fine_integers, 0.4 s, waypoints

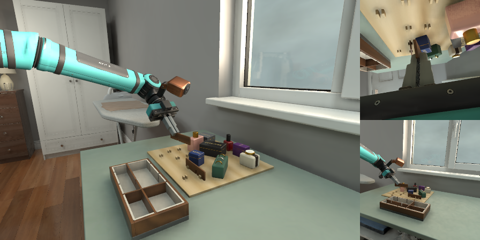R 835 209 98, 31 -66 -69, 91 42 0, 3. Camera 685 -451 297, 24 94 -23, 97 -26 -3
83467,20946,9793,12862,20232,-5570,301

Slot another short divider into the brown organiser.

76862,12823,12529,6812,22703,-2925,0
